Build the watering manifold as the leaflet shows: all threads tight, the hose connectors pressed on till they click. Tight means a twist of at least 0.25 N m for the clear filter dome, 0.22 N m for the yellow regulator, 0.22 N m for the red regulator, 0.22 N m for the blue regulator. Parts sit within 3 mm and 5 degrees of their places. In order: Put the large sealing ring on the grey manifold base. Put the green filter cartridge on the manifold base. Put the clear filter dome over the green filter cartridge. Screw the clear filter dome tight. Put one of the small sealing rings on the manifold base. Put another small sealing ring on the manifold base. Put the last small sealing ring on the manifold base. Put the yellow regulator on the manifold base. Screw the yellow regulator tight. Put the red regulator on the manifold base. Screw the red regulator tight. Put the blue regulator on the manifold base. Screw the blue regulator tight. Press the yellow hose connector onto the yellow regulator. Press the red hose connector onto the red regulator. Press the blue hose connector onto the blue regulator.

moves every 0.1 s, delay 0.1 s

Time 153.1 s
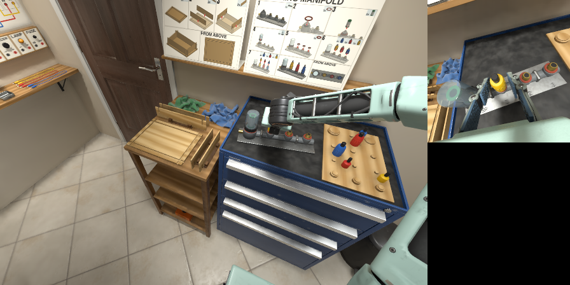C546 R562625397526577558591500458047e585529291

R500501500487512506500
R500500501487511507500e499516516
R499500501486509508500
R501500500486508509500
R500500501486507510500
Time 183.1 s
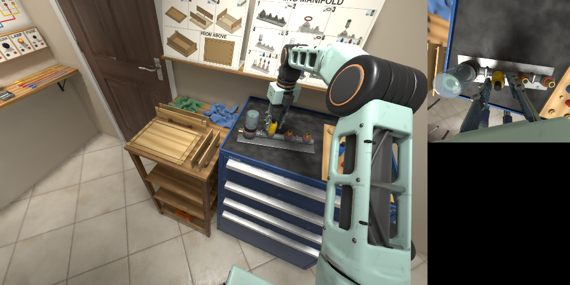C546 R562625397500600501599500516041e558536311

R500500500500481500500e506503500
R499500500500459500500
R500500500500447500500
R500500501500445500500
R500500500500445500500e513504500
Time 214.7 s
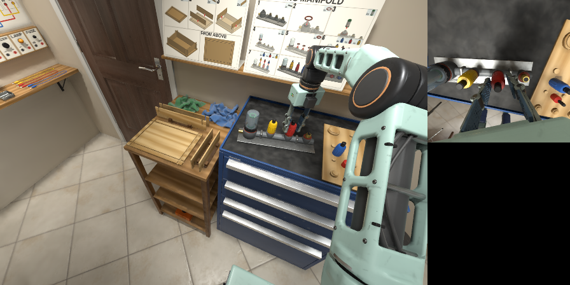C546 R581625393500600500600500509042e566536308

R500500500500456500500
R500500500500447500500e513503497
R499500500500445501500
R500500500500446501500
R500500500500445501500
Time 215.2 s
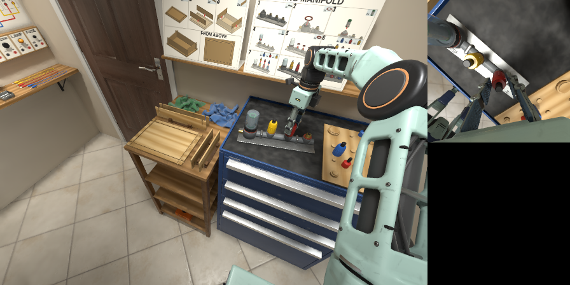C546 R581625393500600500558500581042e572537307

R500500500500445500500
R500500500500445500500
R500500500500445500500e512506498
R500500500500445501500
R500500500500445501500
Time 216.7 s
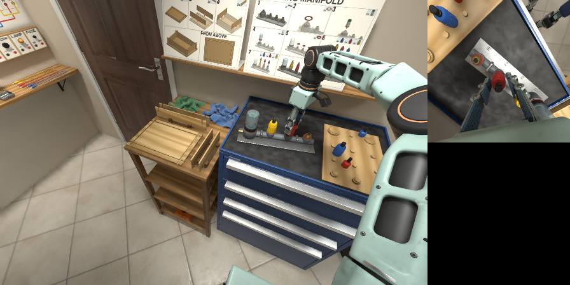C546 R581625392500600500451500413042e586548305

R500500500500446500500
R500500500500445500500e507509500
R500500500500445500500
R500500500500445500500
R499499500500445500500
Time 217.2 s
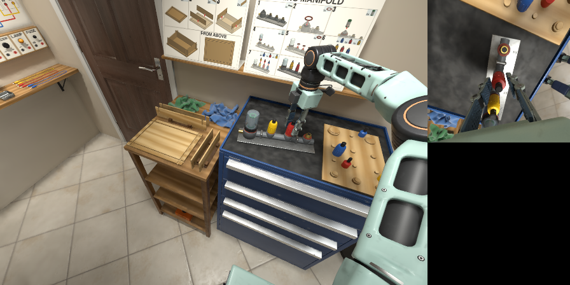C546 R580625393500600500550500414042e589551305

R500500500500446500500e505508501
R500500501500449500500
R501500500500468500500
R500500500500489500500
hold
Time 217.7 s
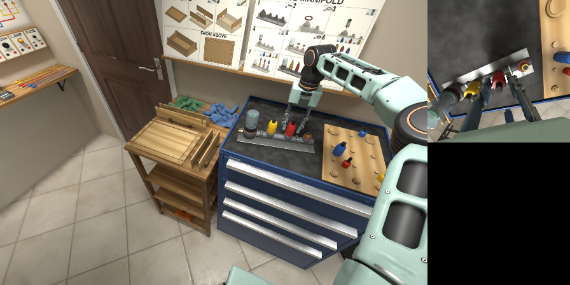C546 R581625392500600500594500466042e591554305

R500501500500500500485
R500500500
R500500500
hold
R500500500500504500500
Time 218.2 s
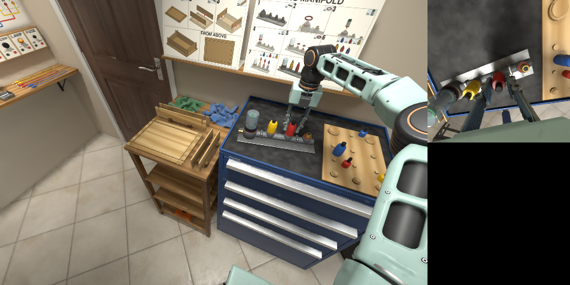C546 R581625393500600500594500467033e591554305

R500500500500524500493
R500500500500544500500e498497500
R500500500500553500504
R500500500500555500500
R500500500500556500500
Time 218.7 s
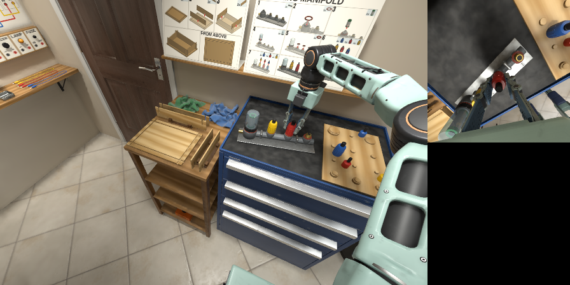C546 R581625393500600500545500411032e589551305

R500500500500555500500e496494499
R500500500500555500500
R500500500500556500500
R500500500500555499500e494493500
R500500500500555499500
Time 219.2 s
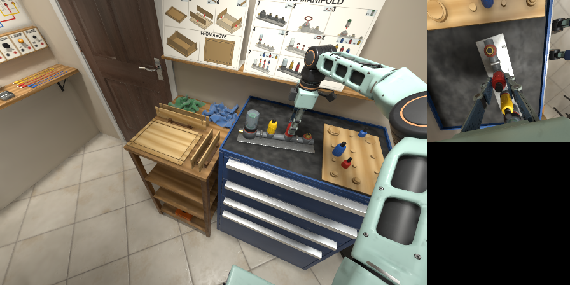C546 R581625393500600500445500417032e586547305

R500500500500554500500
R500500500500555500500
R500500500500555499500e492493500
R500500500500555499500
R500500500500554499500
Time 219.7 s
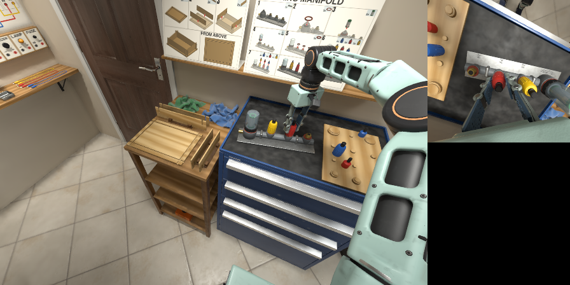C546 R580625393500600500400500496032e581543306

R500500500500554499500e493494500
R500500500500554499500
R501500500500556499500
R501500500500555499500
R501500500499555499500
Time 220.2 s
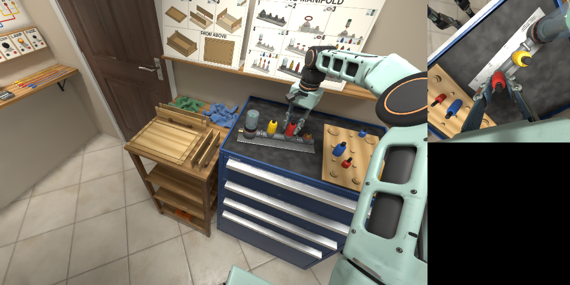C546 R580625393500600501446499584032e577540306

R501500499499555499500e491496502
R501500499499556499500
R501500499499554499500
R501500499499554499500
R501500499499555500500e491498502
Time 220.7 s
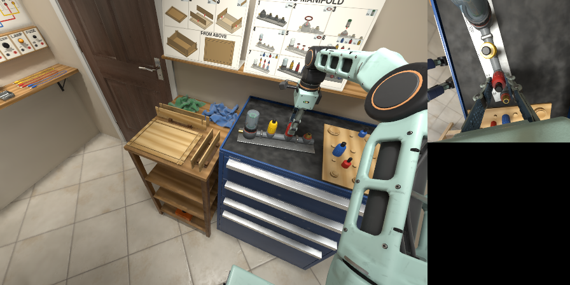C546 R580625393500600501554499584032e571537307

R501500499499555500500
R501500499499556500500
R501500499499552500500
R501500499499532500500
R501500499499510500500
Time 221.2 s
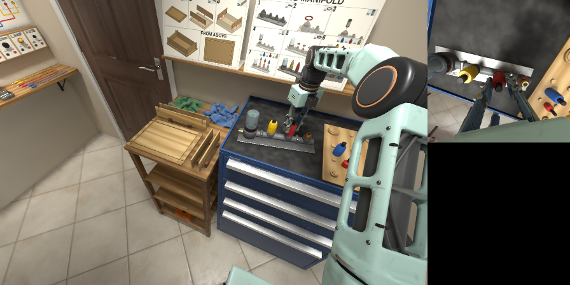C546 R580625393500600501599500512032e566535308

hold
hold
R501500499500500500514
R501500499500500500509
hold
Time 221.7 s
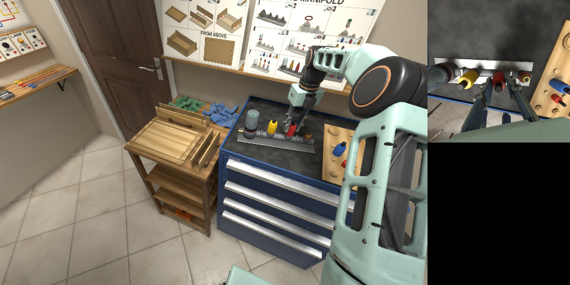C546 R581625393500600501600500508040e566535308

hold
R499500500499487500500e506503500
R499500500499465500500
R500500500500450500500
R500500500500445501500
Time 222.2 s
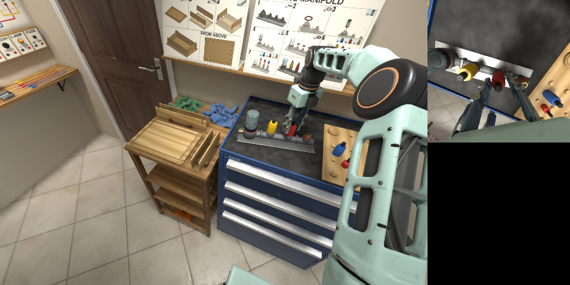C546 R580625393500600500586500551041e569536307

R500499500500445501500
R500500500500446500500e512504497
R499500500500445500500
R500500500500445501500
R500500500500445501500
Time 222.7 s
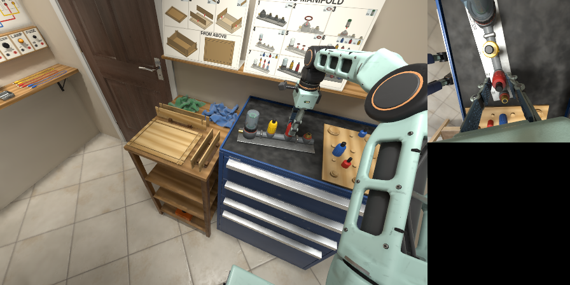C546 R581625392500600500490500599041e575539306

R500500500500445500500
R500500500500445500500e511507499
R500500500500445500500
R501500500500446500500
R499500500500446500500
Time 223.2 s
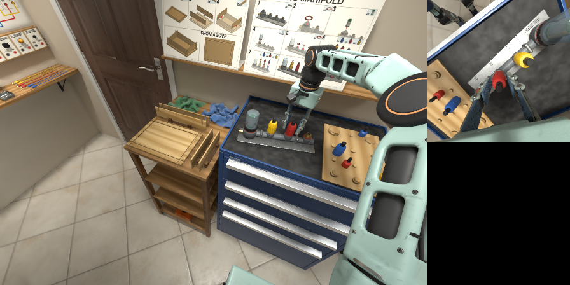C546 R581625393500600500414500550041e579541305

R499501500499444500500
R500500500499445500500e510510501
R500500501500445501500
R501500500500445501500
R500500500500445500500
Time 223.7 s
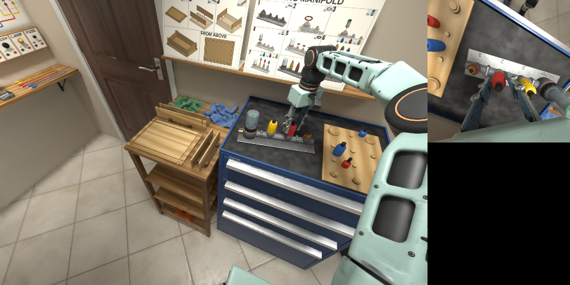C546 R581625392500600500413500450041e584546305

R499500500500445500500
R500500500500445500500e508509500
R500500500500445500500
R500500501500445500500
R500500500500445500500
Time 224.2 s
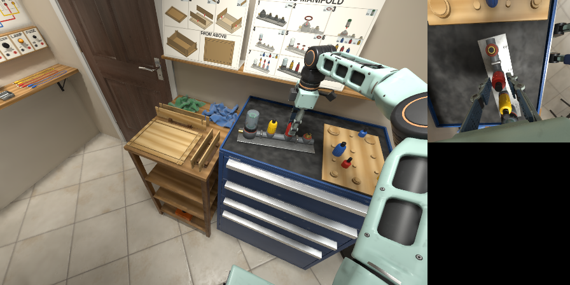C546 R580625393500600500500500400041e587549305

R500500500500445500500e506508500
R500500500500445500500
R500500500500445500500
R500500501500445500500e505509501
R500500500500458500500
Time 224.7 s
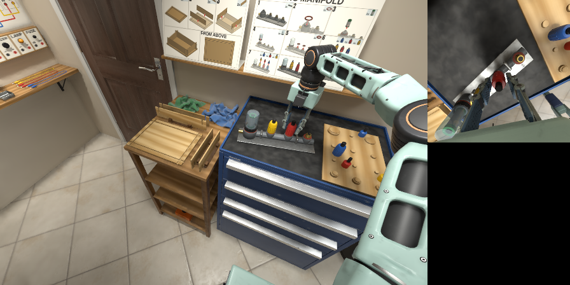C546 R580625393500600500587500450041e590554305

R500500500500480500500
hold
R500500500
R500500500500501500483
R500500500
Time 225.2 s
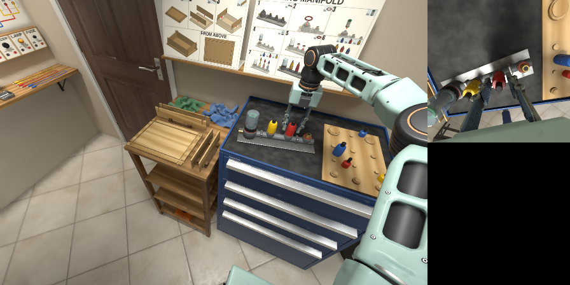C546 R581625393500600500594500466038e591554305

R500500500500500500500
hold
hold
hold
R500500500500513500490
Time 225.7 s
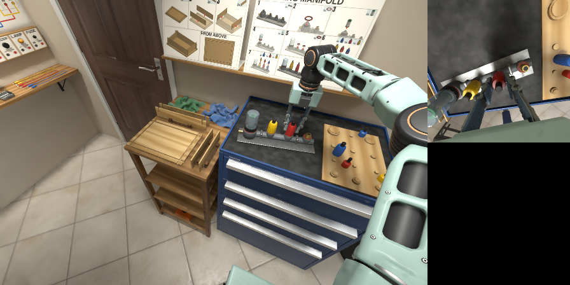C546 R581625393500600500594500466032e591554305

R500500500500535500500
R500500500500550500500e497495500
R500500500500554500500
R500500500500555500500
R500500500500555500500e495494500
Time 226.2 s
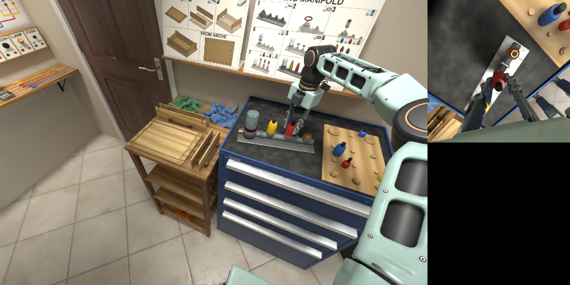C546 R581625393500600500536500407032e589551305

R500500500500556500500
R500500500500554500500
R500501500500555499500
R500501500500555499500e495494500
R500501500500555499500
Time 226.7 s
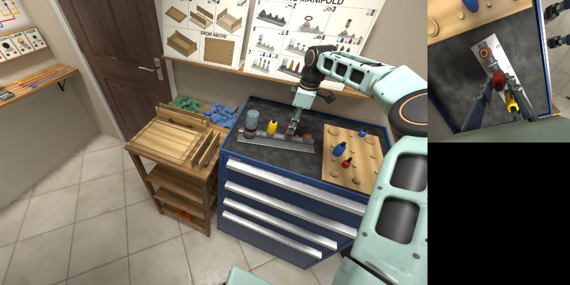C546 R581625393500600500436500423032e586547305

R500501500500554500500
R500501500500555500500
R500501500500555499500e493494500
R500501500500555499500
R500501500500555499500
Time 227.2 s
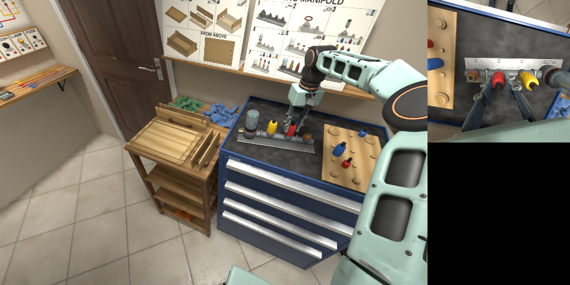C546 R580625393500600500401500516032e582543305

R500501500500555499500
R500501500500554499500
R501501500499555499500e492496500
R501501500499555499500
R501501500499555499500
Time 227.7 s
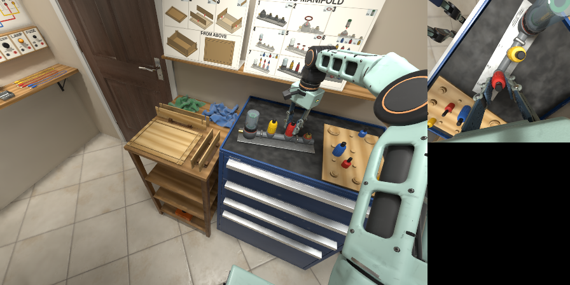C546 R580625393500600501465499594032e577540306

R501501499499555499500
R501501499499555499500
R501501499499555500500e492497502
R501501499499556500500
R501501499499556500500
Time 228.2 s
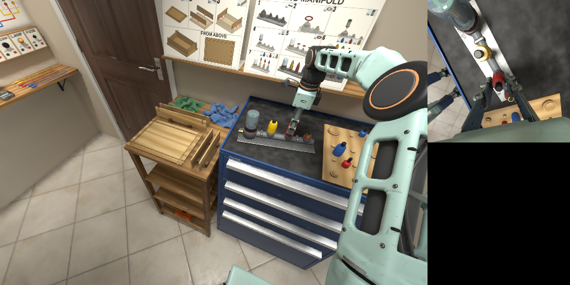C546 R580625393500600501571499570032e571537307

R501501499499555500500
R501500499499554500500e492500503
R501500499499542500500
R501500499499521500500
hold
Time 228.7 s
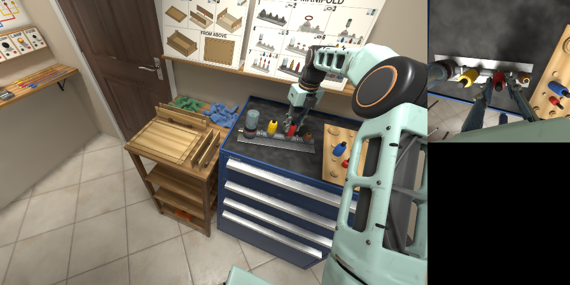C546 R580625393500600501600500508032e567535307

hold
R501500499499500500515
R501500499499500500509
hold
R499500500500499500500
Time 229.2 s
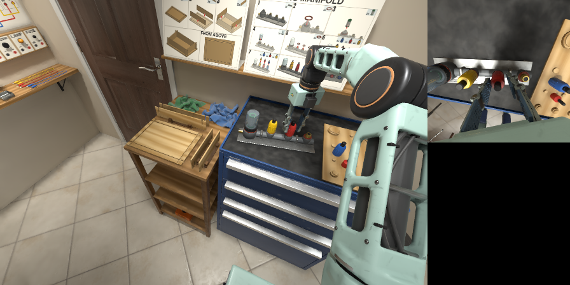C546 R581625393500600500600500507041e567536308

R499500500500495500500
R500500500500476500500
R500500500500456501500
R500500500500447501500
R500500500500445500500e512504498
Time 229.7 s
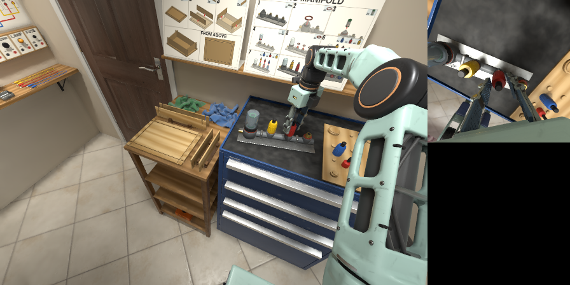C546 R581625392500600500581500559041e569536307

R500500500500445500500
R500500500500445500500
R500500500500445501500
R499500500500445501500
R501500501500445500500e512507499
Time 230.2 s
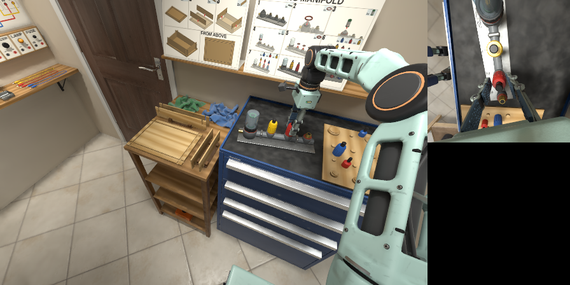C546 R580625392500600500489500599041e575538306

R500500501500445500500
R500500500500446500500
R500500500500446500500
R500500500500445500500e510507499
R500500500499445501500
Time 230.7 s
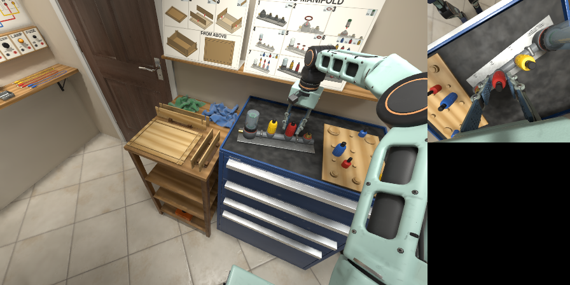C546 R581625393501600501408500540041e580542305

R500500500499446500500
R499500500500445500500
R499500500500444500500e510508499
R501500500500445500500
R500501500500445501500
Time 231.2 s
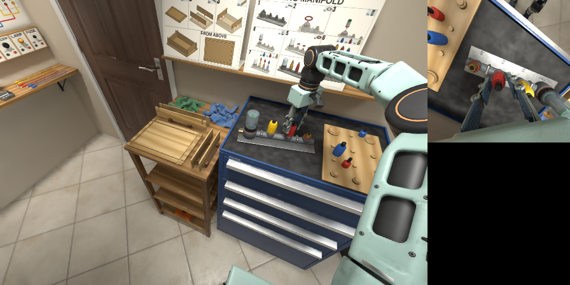C546 R581625393500600500419500441041e585546305

R499500500500445500500
R500500500500445500500e507509500
R500500500500446500500
R501500501500445500500
R500500500500445500500
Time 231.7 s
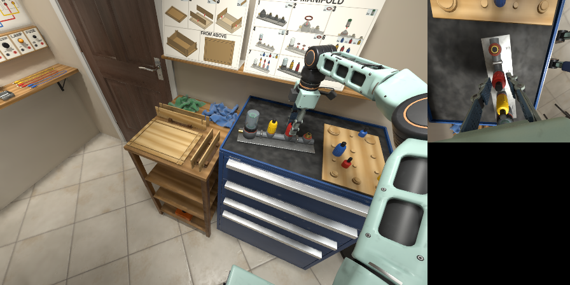C546 R581625393500600500510500400041e588550305

R499500500500444500500e506509501
R500500500500444500500
R500500500500446500500
R500499500500449500500
R500500500500468500500
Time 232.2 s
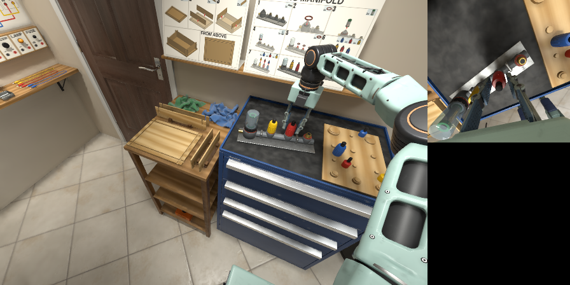C546 R580625393500600500590500457041e590553305

R500501500500488500500e503505501
hold
R500500500500501500485
hold
hold
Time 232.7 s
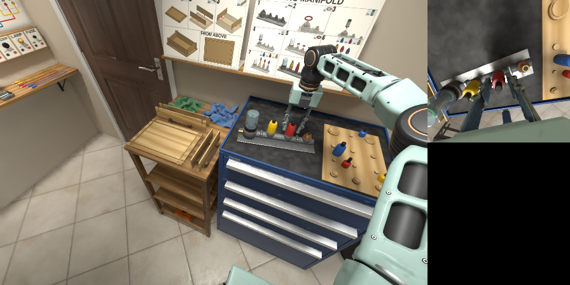C546 R581625392500600500594500466033e591555305

hold
hold
R500500500500500500493
R500500500500503500500
R500500500500521500500
R500500500500539500504
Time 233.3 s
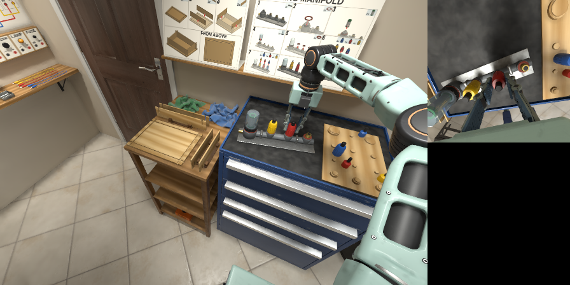C546 R581625392500600500592500460032e591554305

R500500500500547500500
R500500500500550500500e496494500
R500500500500550500500
R500500500500549500500
R500500500500550500500e496495500
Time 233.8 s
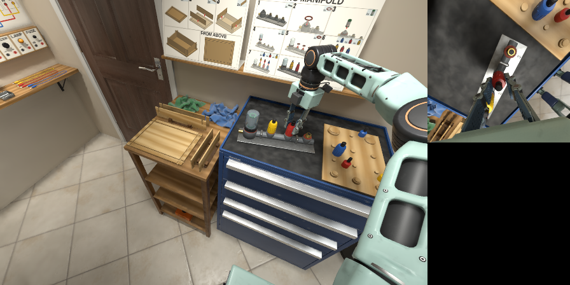C546 R580625393500600500526500403032e588550305

R500500500500549500500
R500500500500549500500
R500500500500550499500
R500500500500550499500e495494501
R500500500500547500500
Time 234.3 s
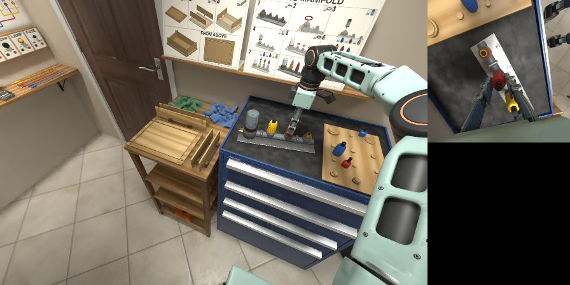C546 R580625393500600500437500422032e585547305

R500500500500541500500
R500500500500535500500
R500500500500531500500
R500500500500528500500
R500500499500518500500
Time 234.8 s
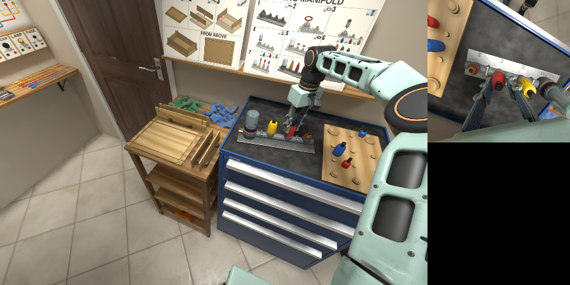C546 R581625393500600500402500480033e583544305

hold
R500500500
R500500500500502500500
hold
hold
R500500500500501500514
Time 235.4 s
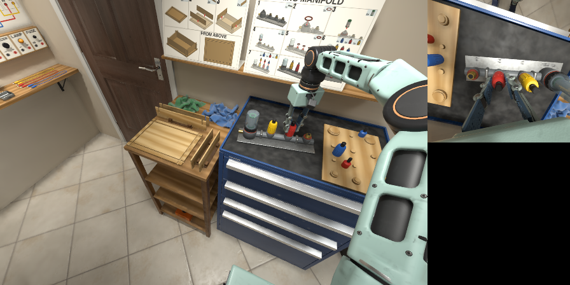C546 R580625393500600500401500490032e582544305

R500500500500501500509
hold
hold
R500500500500497500500
R500500500500481500500e504505500
